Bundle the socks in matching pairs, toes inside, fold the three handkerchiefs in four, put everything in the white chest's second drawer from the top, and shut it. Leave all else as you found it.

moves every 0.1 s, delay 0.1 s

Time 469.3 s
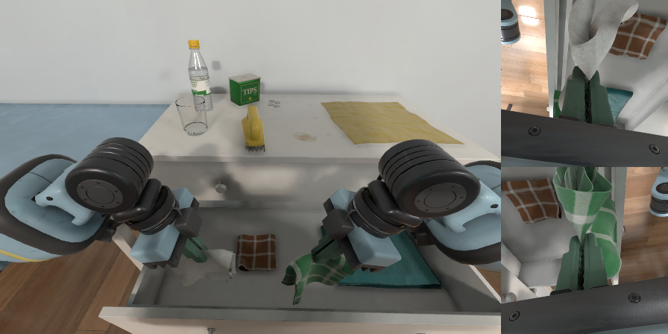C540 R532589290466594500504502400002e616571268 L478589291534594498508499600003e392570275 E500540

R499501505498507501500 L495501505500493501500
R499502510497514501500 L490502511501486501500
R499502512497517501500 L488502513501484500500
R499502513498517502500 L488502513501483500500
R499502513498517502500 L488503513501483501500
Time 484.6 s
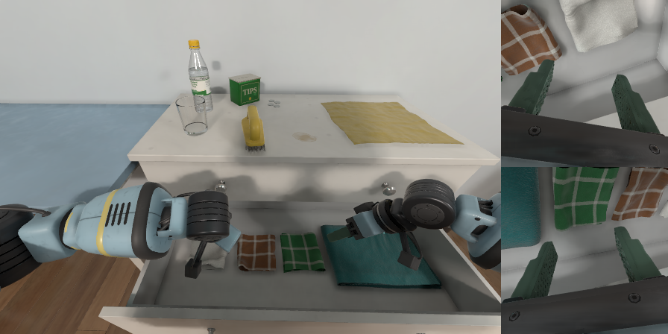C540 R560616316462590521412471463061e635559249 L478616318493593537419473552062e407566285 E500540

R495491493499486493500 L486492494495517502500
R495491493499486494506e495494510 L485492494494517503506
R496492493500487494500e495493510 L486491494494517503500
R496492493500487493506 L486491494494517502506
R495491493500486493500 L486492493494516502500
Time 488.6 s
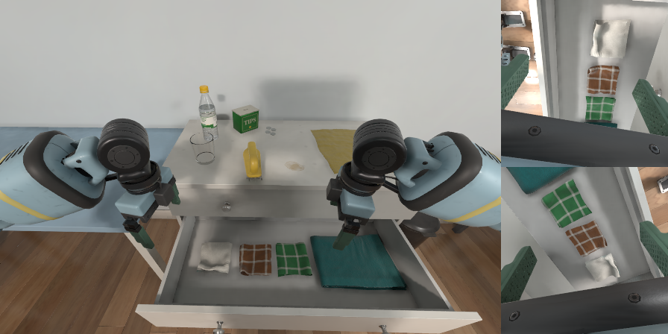C540 R552597314499600500472500404109e616563276 L449597316500600500520500598110e384562278 E500540

R500480500e496484497 L500480500e503484497
R500483500e496485496 L500483500e503485496
R500488500e496487495 L500488500e503487495
R500494499499500500500e496495496 Le503494496
R500500499e497502499 L500500499499500500500
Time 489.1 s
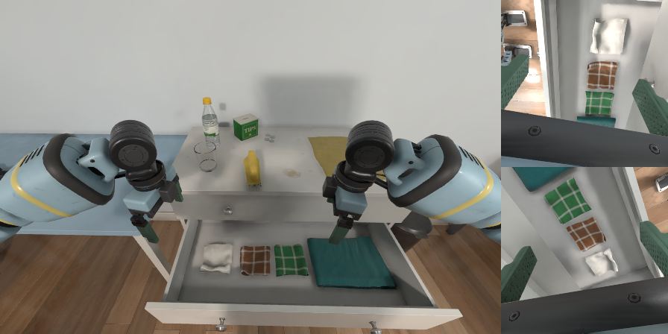C540 R552601318499600500472500404109e614567279 L449600320500600500520500598110e386566280 E500540

hold
hold
hold
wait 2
B500501500
R500499500 B500504500
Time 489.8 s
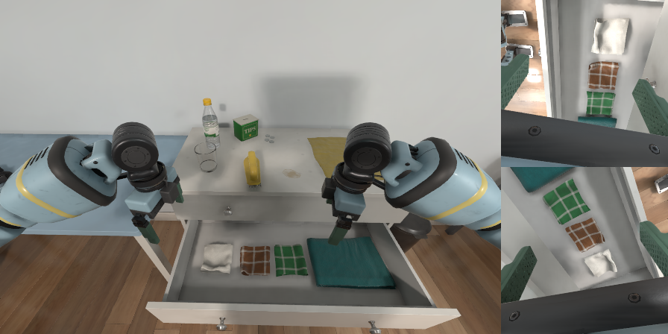C540 R552601318499600499472499404109e614568279 L449601320500600499520501598110e387567280 E500540

B500506500
B500509500
B500511500
B500513499
B500515499
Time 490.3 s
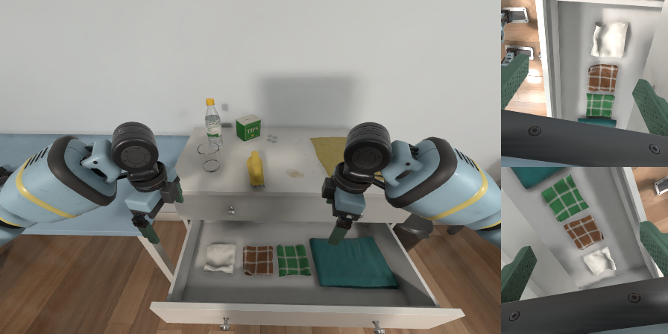C540 R552601318499600499472499404109e614568279 L449601320500600500520501598110e386567280 E500540

B500517500
B501519500
B501521500
B500524499
B500525499
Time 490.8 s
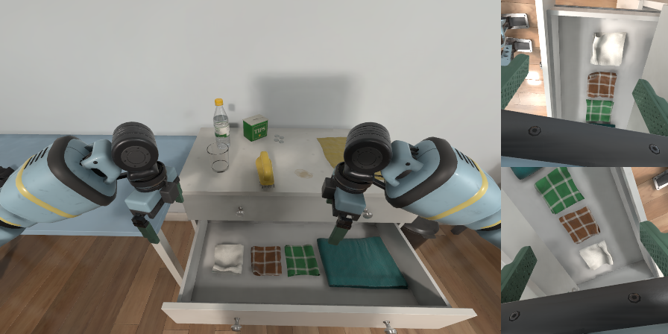C540 R552601318499600499472499404109e614568279 L449601320500600500520500598110e386567280 E500540

B500527499
B500529500
B500530500
B501531500
B501533499
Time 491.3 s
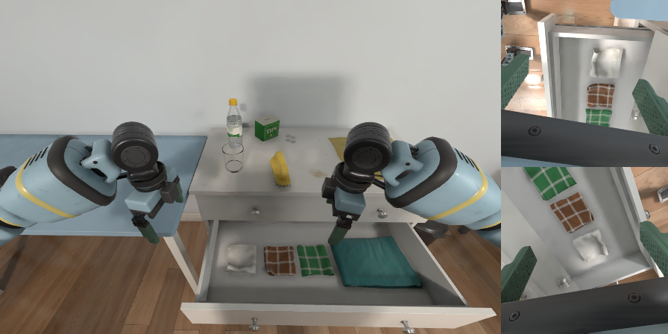C540 R552601318499600499472499404109e614568279 L449601320500600500520500598110e387567280 E500540

B501535499
B500536499
B500537499
B500538499
B501538499
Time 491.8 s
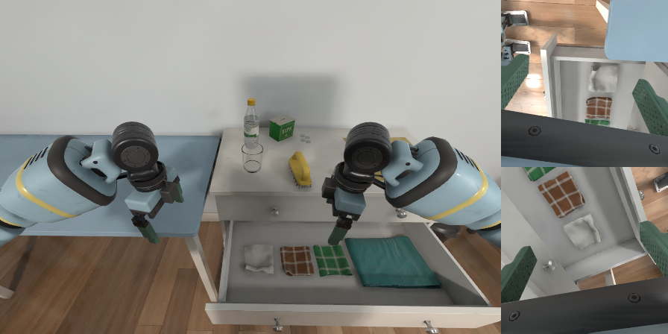C540 R552601318499600499472499404109e614568279 L449601320500600500520500598110e387567280 E500540

B501539500
B501539500
B500540499
B500541499
B500541499
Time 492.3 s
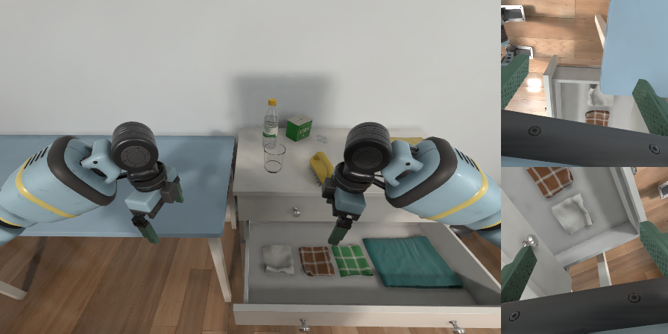C540 R552601318499600499472499404109e614567278 L449601320500600500520500598110e387567280 E500540

B501541499
B501541499
B501541499
B500540499
B500539499
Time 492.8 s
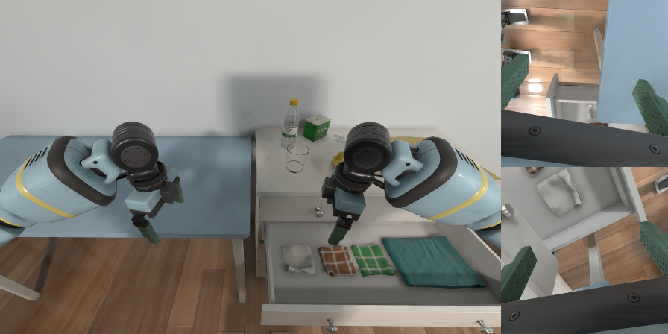C540 R552601318499600499472499404109e614567278 L449601320500600500520500598110e386567280 E500540

B500539500
B501539500
B501539499
B501538499
B500536499
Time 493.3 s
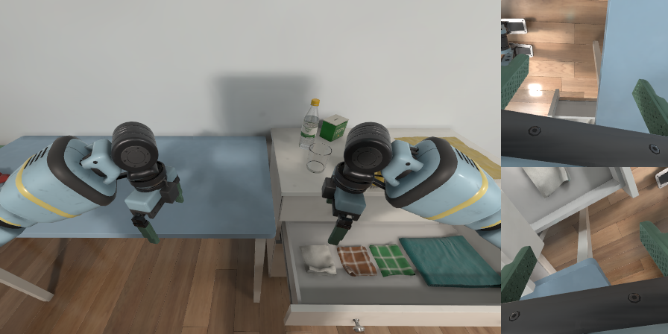C540 R552601318499600500472499404109e614568279 L449601320500600500520500598110e387567280 E500540

B500534499
B500533499
B500532500
B500530500
B501529499
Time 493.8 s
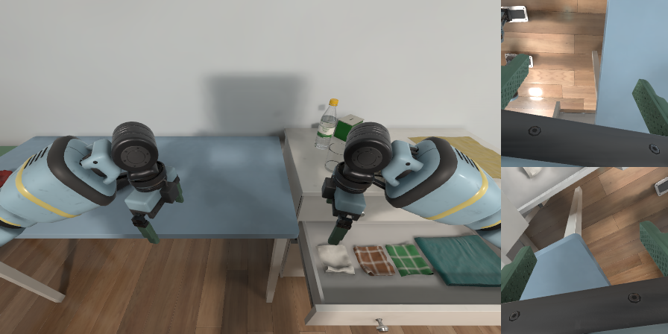C540 R552601318499600500472499404109e614568279 L449601320500600500520500598110e387567280 E500540

B501527499
B500526499
B500524500
B500522500
B500520500
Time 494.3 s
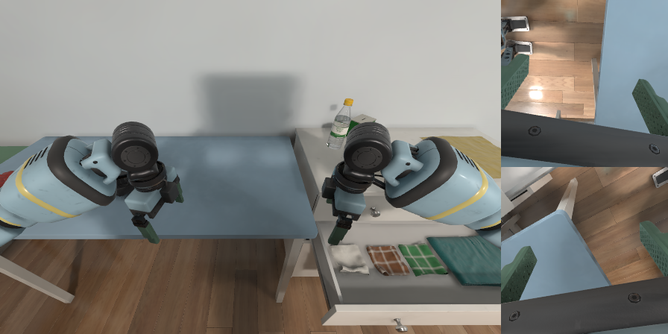C540 R552601318499600500472499404109e614568279 L449601320500600500520500598110e387567280 E500540

B500518499
B501515499
B501513500
B500511500
B500509500
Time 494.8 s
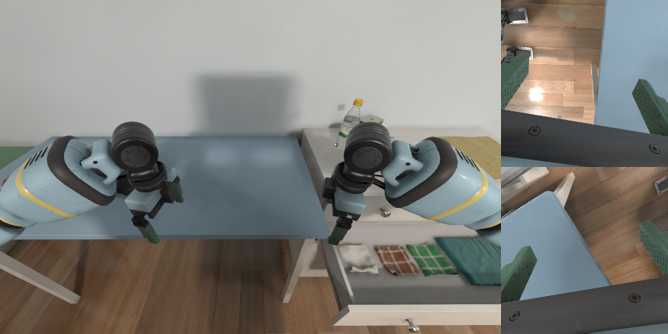C540 R552601318499600500472499404109e614567279 L449601320500600500520500598110e387567280 E500540

B500507500
B500504500
B500502500
L501500500
B501502500
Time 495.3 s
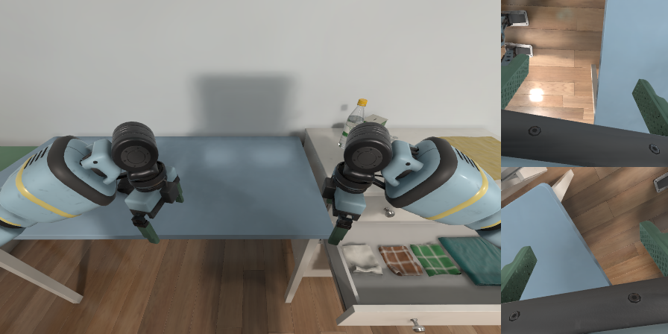C540 R552601318499600500472499404109e614567278 L449601320500600500520500598110e387567280 E500540

B501505500
B502508500
B503509500
B504511500
B504513500
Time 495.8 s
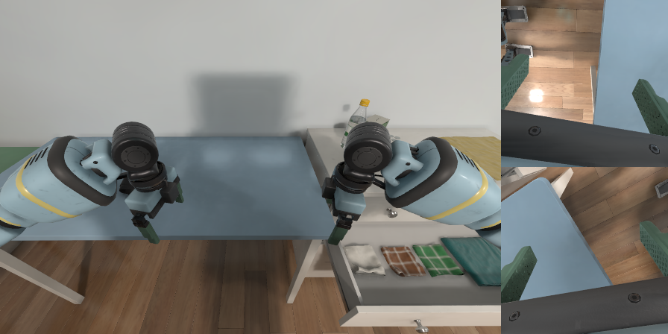C540 R552601318499600500472499404109e614568279 L449601320500600500520500598110e387567280 E500540

B505515500
B505518500
B506520500
B507521500
B508523500
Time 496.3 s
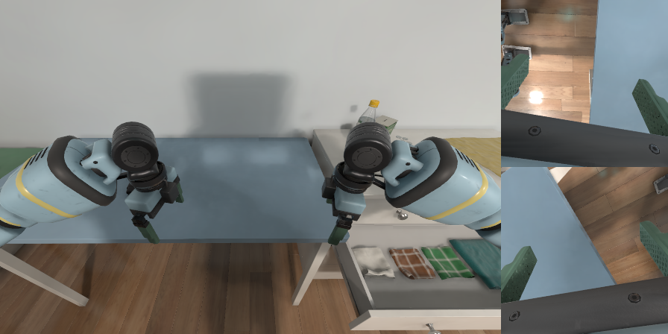C540 R552601318499600500472499404109e614568279 L449601320500600500520500598110e386567280 E500540

B508525500
B508527500
B509528500
B509529499
B510531499
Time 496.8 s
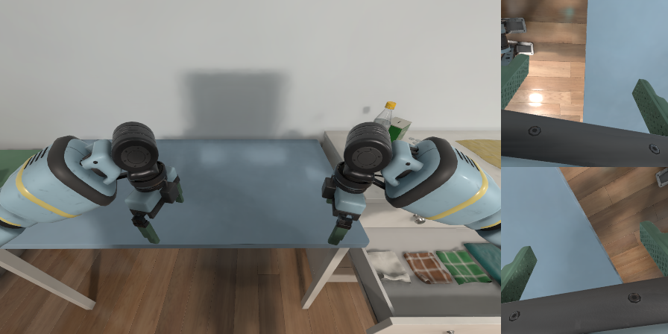C540 R552601318499600500472499404109e614568279 L449601320500600500520500598110e387567280 E500540

B511533500
B511534500
B511536500
B511537500
B512537500
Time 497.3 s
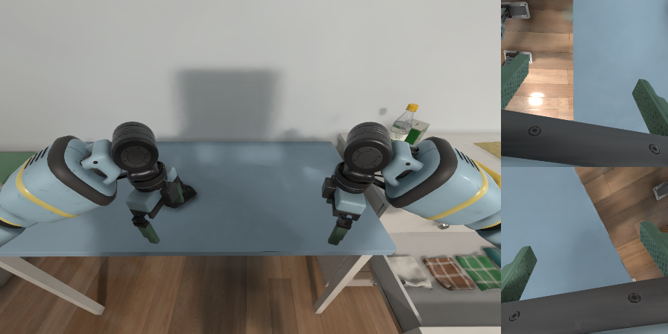C540 R552601318499600500472499404109e614567278 L449601320500600500520500598110e386567280 E500540

B512537500
B512539500
B513540500
B513540500
B513540500
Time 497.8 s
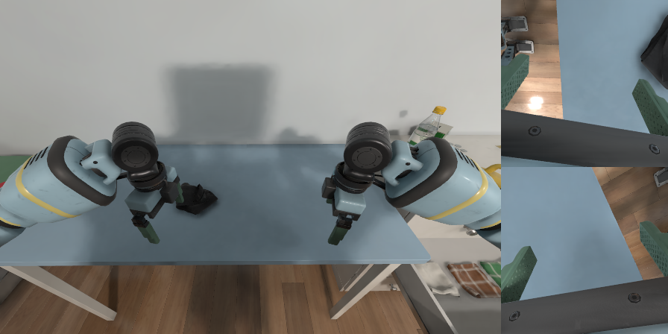C540 R552601318499600500472499404109e614568279 L449601320500600500520500598110e386567280 E500540

B513541500
B513541500
B513541500
B513541499
B513541499
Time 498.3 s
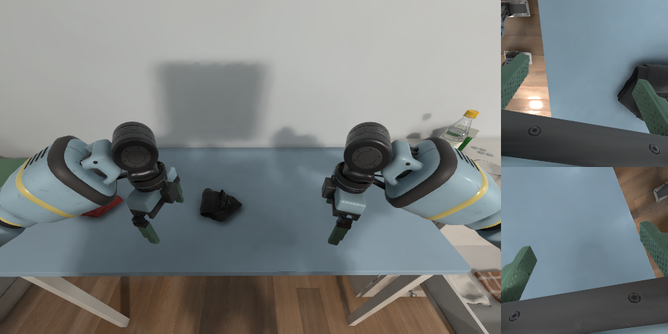C540 R552601318499600500472499404109e614567279 L449601320500600500520500598110e387567280 E500540

B513540500
B512540500
B512540500
B512539500
B512538500
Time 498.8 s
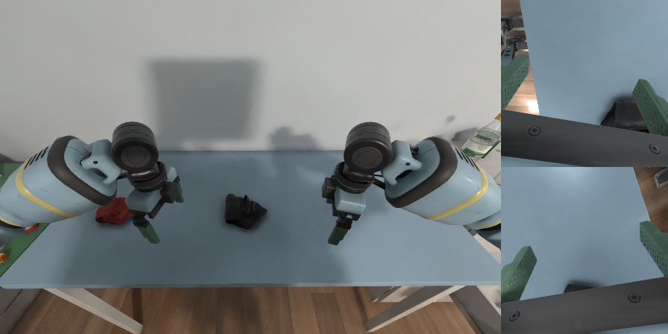C540 R552601318499600499472499404109e614567279 L449601320500600500520500598110e387567280 E500540

B512537500
B512537500
B512536500
B511534500
B510533500
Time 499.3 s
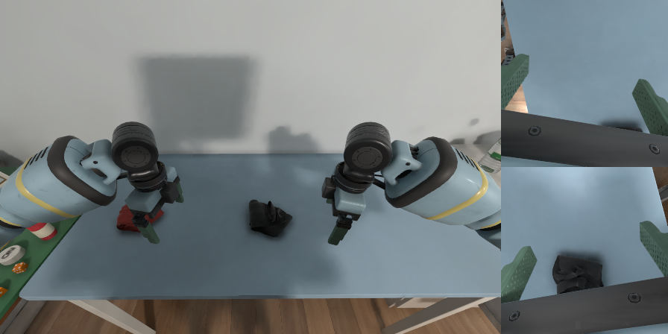C540 R552601318499600500472499404109e614567279 L449601320500600500520500598110e387567280 E500540

B510531500
B510530500
B509529500
B508527500
B508525500
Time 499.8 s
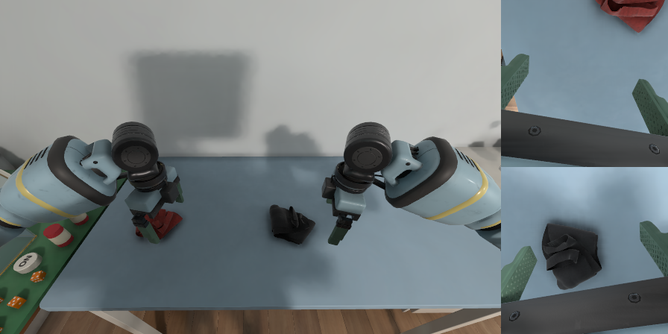C540 R552601318499600499472499404109e614567278 L449601320500600500520500598110e387567280 E500540

B508523500
B507522499
B506520499
B505518500
B505516501
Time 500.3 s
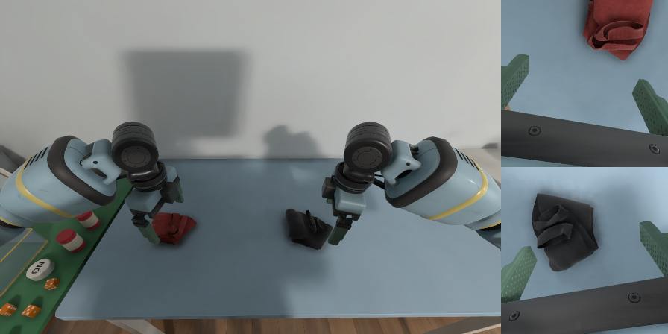C540 R552601318499600499472499404109e614567278 L449601320500600499520501598110e387567280 E500540

B505514500
B504511500
B503509500
B502507500
B501505500
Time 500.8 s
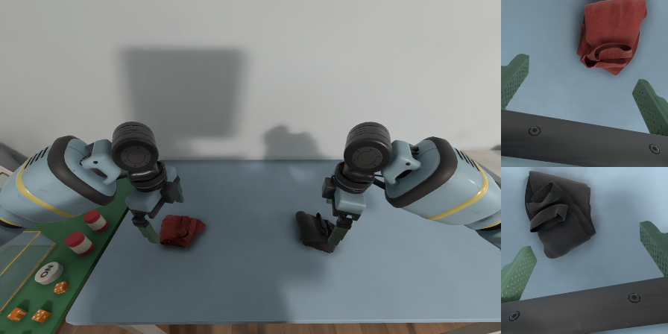C540 R552601318499600499472499404109e614567278 L449601320500600499520500598110e387567280 E500540

B501503500
hold
hold
hold
hold
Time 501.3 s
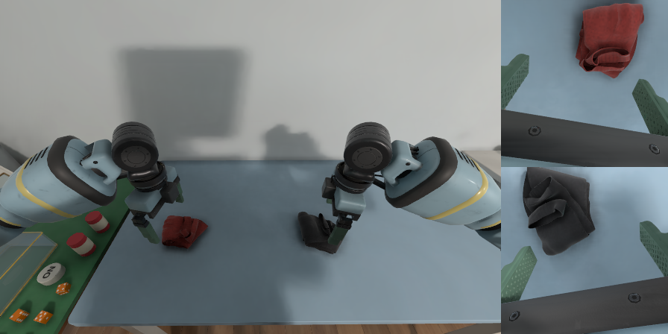C540 R552601318499600499472499404109e614567278 L449601320500600500520500598110e387567280 E500540

hold
R496510508500497500500e498495503 L497510507500498500500e498495500
R493521516500494500500e494496506 L495520513500495500500e497496499
R492525520500493499500 L493524517500494500500
R492525520501492499500 L493524517500494500500
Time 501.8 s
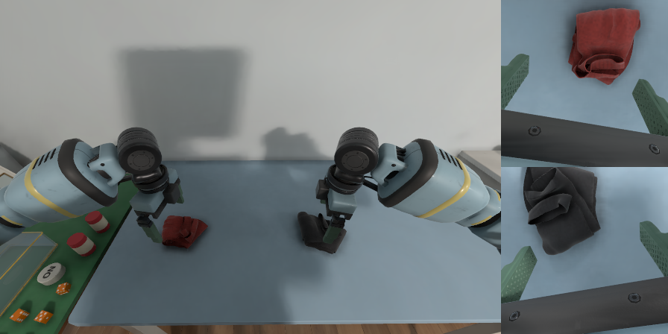C540 R550607323499600499477499403109e613566280 L448606324500600499515501599110e386565280 E500540

R492524519501492500500 L493523516501494500500
R493523517501493500500 L494521514501495500500
R495514511 L496514509501497500500
R498504504500499500500 L499505503
hold
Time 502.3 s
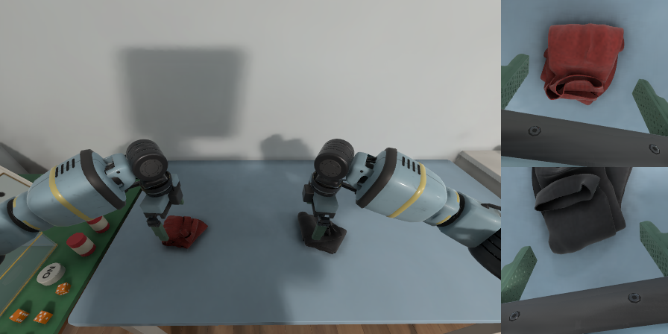C540 R547617331500600500488500401109e606570283 L445616331500600500507500600110e387569279 E500540

L501499500500500500500
hold
R500501500 L500501500
R500507500 L500506500
R500512500 L500512499
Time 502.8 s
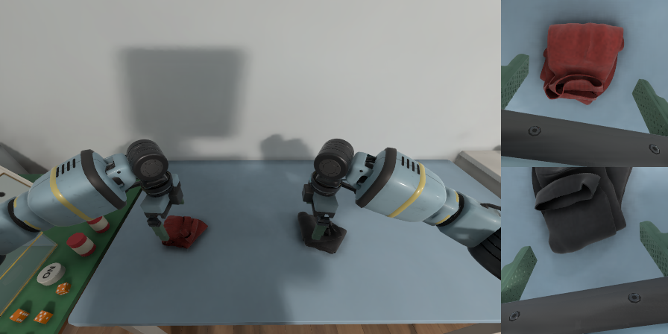C540 R547617331500600500488500401109e606570283 L445617331500600500507500600110e388569280 E500540

R500515500 L500515499
R500515500 L500515500
R500515500 L500515500
R500515500 L500515500
R500515500 L500515499
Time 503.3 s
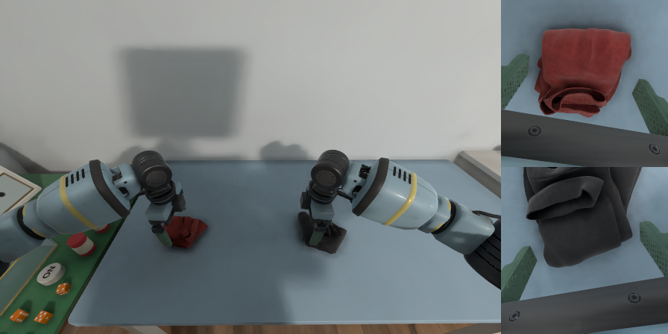C540 R547625331500600500488500401109e606574282 L445624331500600500507500600110e388573279 E500540

R500515500 L500515499
R500515500501500500500 L500514499
R501514500 L500513499500499500500
R501508500 L500509500
hold
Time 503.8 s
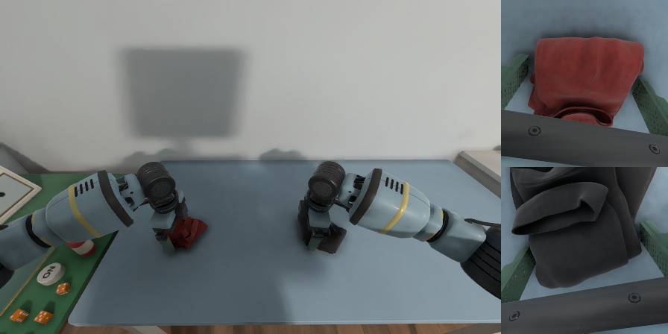C540 R547633331500600500488500401109e605577281 L445632330500600500506500600110e388576278 E500540

R500500500
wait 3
R500501500 L500500500
R500502500 L500501500
R500503500 L500502500
R500503500 L500503500
R499503500 L500503500
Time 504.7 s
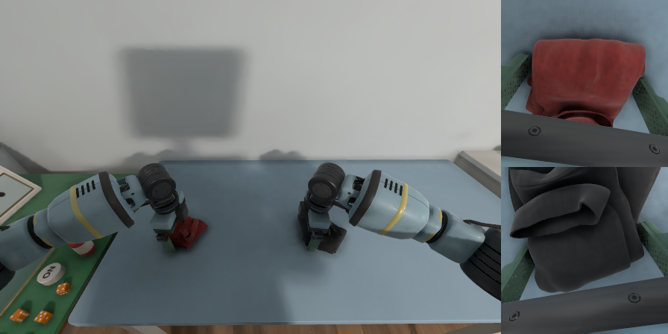C540 R547634331500600500488501401109e605578281 L445633330500600500506500600110e389576277 E500540

hold
L500502500
R500502500500500500495 L500503500499500500494
hold
L500502500
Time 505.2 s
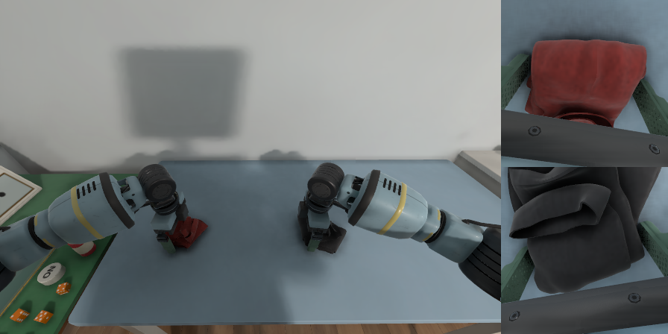C540 R547634331500600500488500401108e605578281 L445633331500600500506500600110e389577278 E500540

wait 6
R500503500
hold
R500502500
hold
L500503499
hold
L500502499
R500503500
hold
R500502500
hold
hold
hold
L500503499
R500503500
L500502499
hold
R500502500
hold
L500503499
hold
L500502499
R500503500
hold
hold
R500502500 L500503499
hold
hold
L500502499
R500503500
hold
hold
R500502500
L500503499
hold
hold
R499503500 L500502499
hold
hold
R500502500501500501500
L500503499
R500503500500500500492 L500503499499501500493
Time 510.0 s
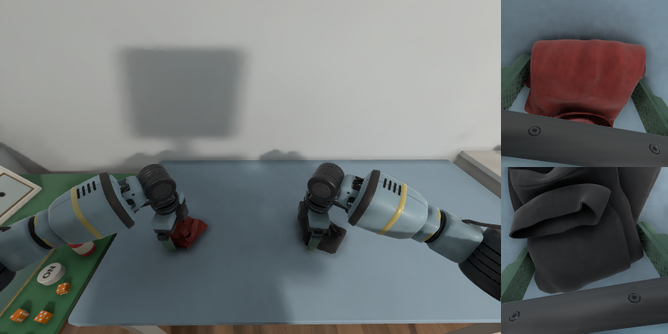C540 R547634331500600500488500401104e605578281 L445633331500600500506500600104e389577277 E500540

hold
R500502501 L500502499
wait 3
L500503500
hold
R500503500
L500502500
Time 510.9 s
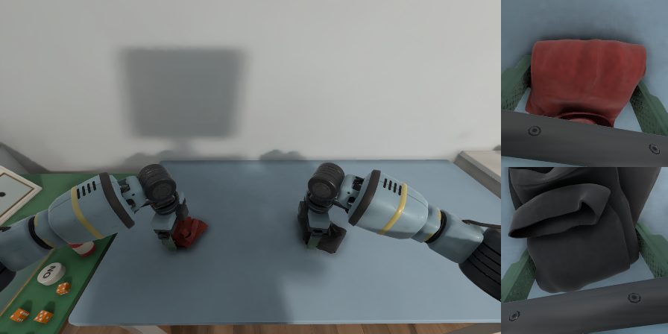C540 R547634331500600500488500401096e605578281 L445633331500600500506500600097e389577278 E500540

R500503500501500500493 L500502500499500500493
R500502500
hold
hold
R500502501500500500493 L500502499499500500493
hold
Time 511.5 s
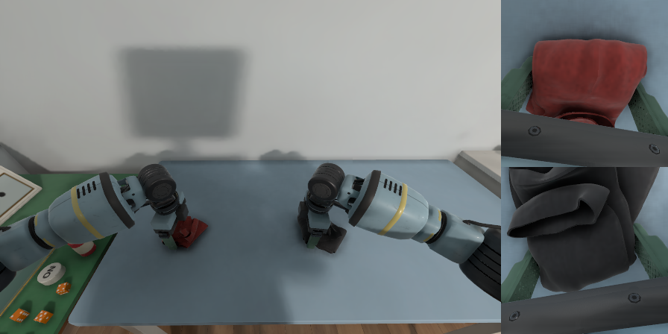C540 R547634331500600500489500401090e605578281 L445633331500600500506500600090e389577278 E500540

hold
R500503501 L500503500
R500502501501500500493 L500503500499500500493
hold
L500502499499500500497
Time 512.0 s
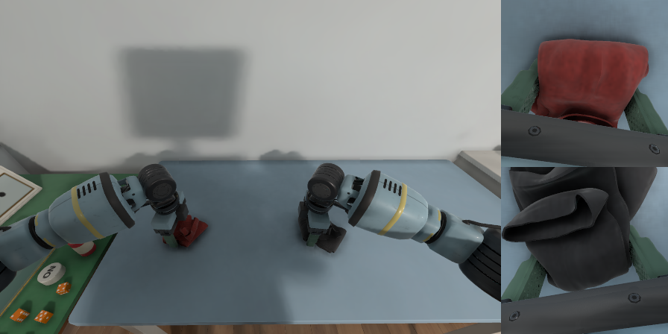C540 R547634331500600500489500401076e605578281 L445633331500600500506500600076e389577278 E500540

L500502499499500500490
R500503501500500500492 L500502499499500500495
R500502501
R500502501501500500493 L500503500500500500494
hold
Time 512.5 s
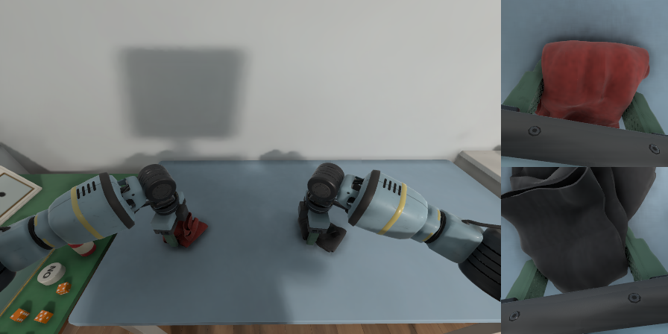C540 R547634331500600500489500401063e605578281 L445633330500600500506500600069e389577278 E500540

L500502501
R500503501
hold
hold
R500502501
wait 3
R500502501500500501493 L500502501499500500493
R500503501
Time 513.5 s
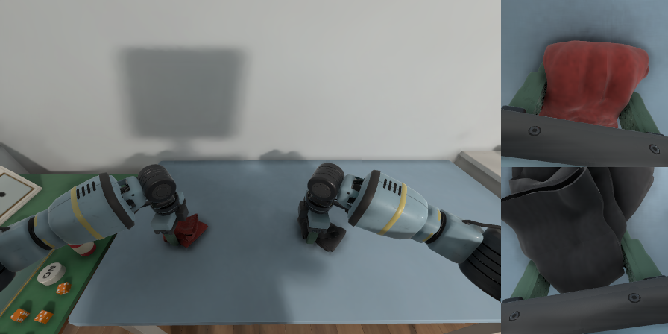C540 R547634331500600500489500401062e605578281 L445633330500600500507500600062e389577278 E500540

hold
R500502500
hold
hold
R500503500
hold
hold
R500502500
hold
hold
R500503500
hold
hold
R500502500
hold
hold
R500503500
hold
hold
R500502500
hold
hold
R500503500
hold
hold
R500502500
hold
hold
R500503500
hold
hold
R500502500
hold
hold
R500503500
hold
hold
R500502500
hold
hold
R500503500
hold
hold
R500502500
hold
hold
R500503500
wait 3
R500502500501500500495 L500502500500500500495
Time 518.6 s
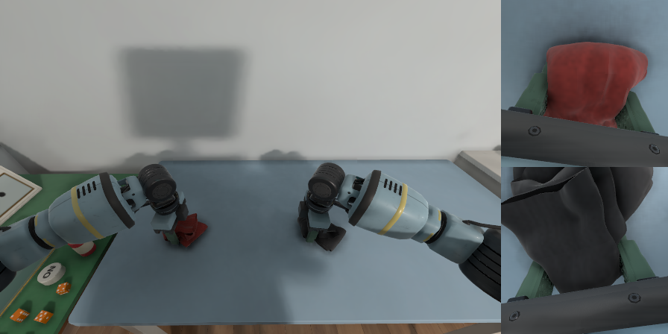C540 R547634331500600500489500401055e605578281 L445633331500600500506500600055e389577278 E500540

hold
hold
L500501500499500500497
L500501500499500500490
hold
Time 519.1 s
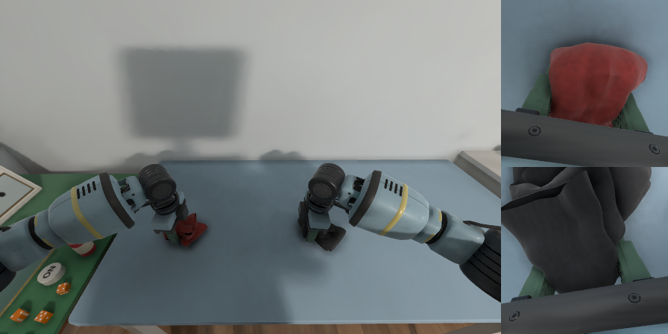C540 R547634331500600500489500401051e605578281 L445633330500600500507500600042e389577278 E500540

L500502500500500500509
R500503501500500500494 L500502500500500500503
hold
hold
hold
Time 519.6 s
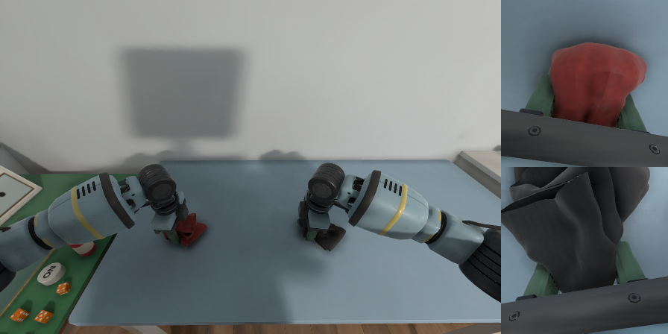C540 R547634331500600500489500401045e605578281 L445633330500600500507500600044e389577278 E500540

hold
R500502501501500500494 L500502501500500500495
hold
L500501500499500500497
hold
hold
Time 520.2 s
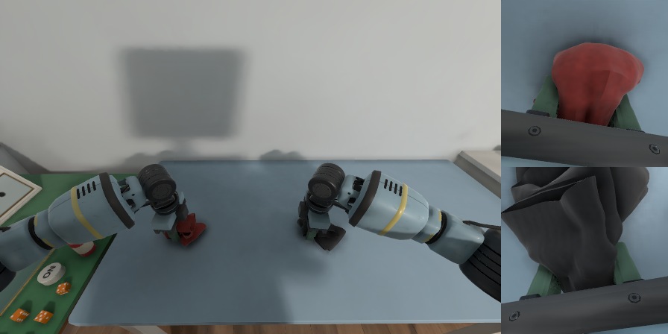C540 R547634331500600500489500401040e605578281 L445633330500600500507500600037e389577278 E500540

R500503501500500500493 L500502500500500500496
hold
hold
R500502501501500500494 L500502500499500500494
hold
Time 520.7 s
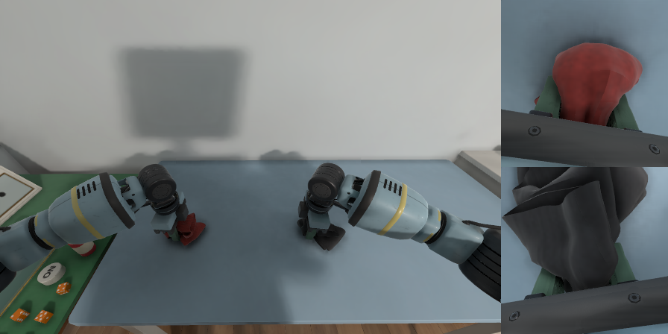C540 R547634331500600500489500401034e605578281 L445633331500600500507500600034e389577278 E500540

hold
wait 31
R500503501500500500493 L500502500500500500493
hold
hold
hold
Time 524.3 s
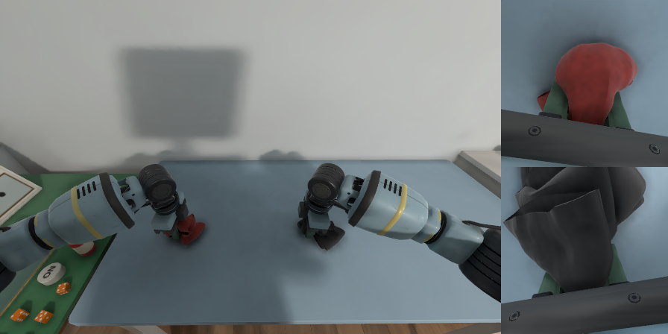C540 R547634331500600500489500401024e605578281 L445633331500600500507500600024e389577278 E500540

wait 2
R501502502 L499501500
R501499502 L499498500
R500496501 L500495500
R500493500 L500492501
R500491500 L500491501
R500491500 L500490500
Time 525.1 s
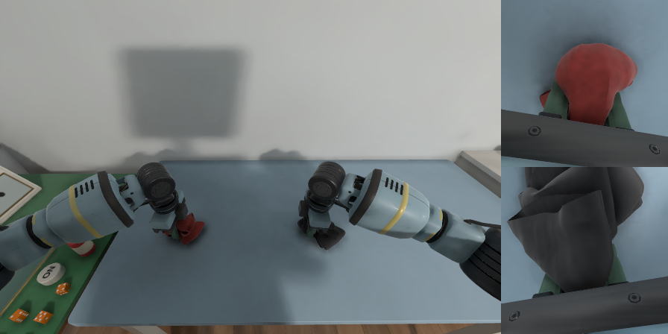C540 R547632331500600500489500401024e605577281 L445631330500600500507500600024e388576277 E500540

R500491500 L500491500
R500491500 L500491500
R500490500 L500491500
R500488499 L500489499
R500485498499501500500 L500486498
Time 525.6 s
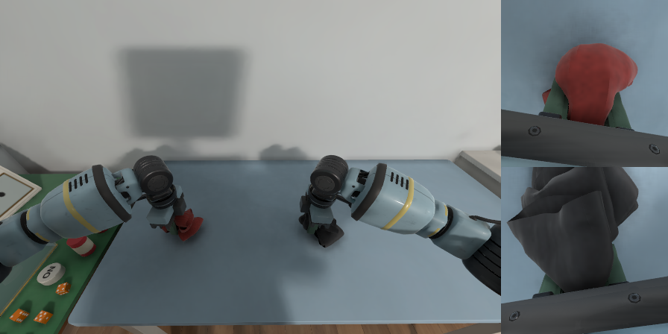C540 R547627331500600500489500401024e606576281 L445626330500600500506500600024e388574278 E500540

R500484497 L500484497
R500484497 L500484497
R500483497 L500485497
R500483497 L500484497
R500484497 L501484497
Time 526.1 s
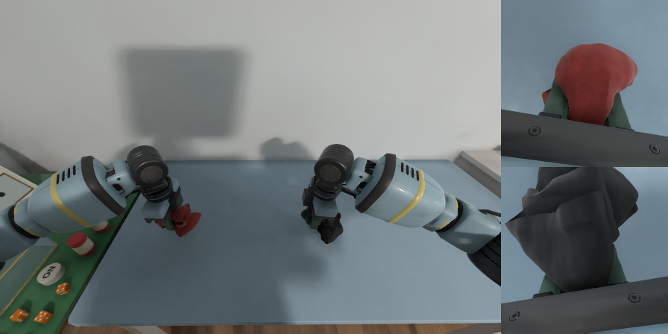C540 R547619329500600500488500401024e607572282 L445618329500600500507500600024e387571278 E500540

R500484497 L500485498
R500489498 L500490499
hold
hold
hold
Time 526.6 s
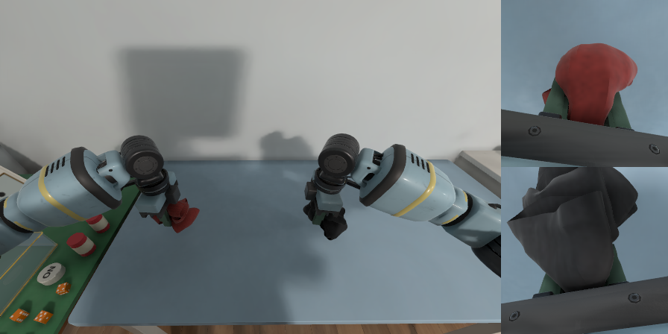C540 R547612328500600500488500401024e607570283 L445612328500600500507500600024e386569279 E500540

hold
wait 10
R496494495500499500500 L506494494
R491488489500498500500 L512488489500499500500
R489485487501498500500e500487504 L516485487
R490485487500498499500e501482505 L516486487500499500500e504489507
